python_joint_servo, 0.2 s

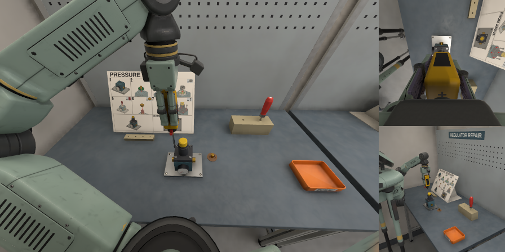R joints -52 114 47 111 48 115 30, 531 -68 265, 1 -1 -100, 95 -32 1, 41. Torso joints 597. Base. Camera 236 -26 483, 70 -24 -67, -32 -95 0
arm.servo_j([-0.909, 1.987, 0.818, 1.945, 0.843, 2.013, 0.523])
arm.gripper.move(0.041)
torso.move(0.597)
base.move(0.000, 0.000, 0.000)

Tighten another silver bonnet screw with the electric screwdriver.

arm.servo_j([-0.945, 1.983, 0.783, 2.003, 0.799, 2.003, 0.506])
arm.gripper.move(0.032)
